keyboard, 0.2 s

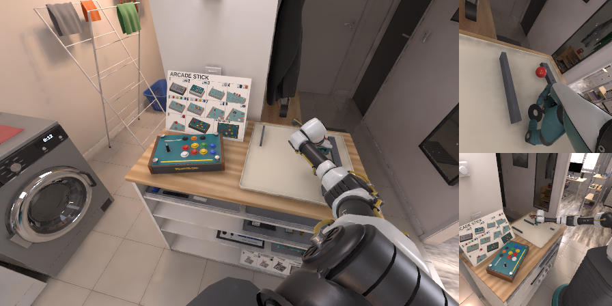R 402 611 637, 0 100 -1, 84 0 54, 20, tips 16 22 106, 17 70 107, 6 44 74, -10 40 66, -21 39 59. Base. Head -38 42. Camera 611, 1 69 73, 100 -1 0

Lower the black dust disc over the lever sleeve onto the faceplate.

> x3 index 0 -1 0
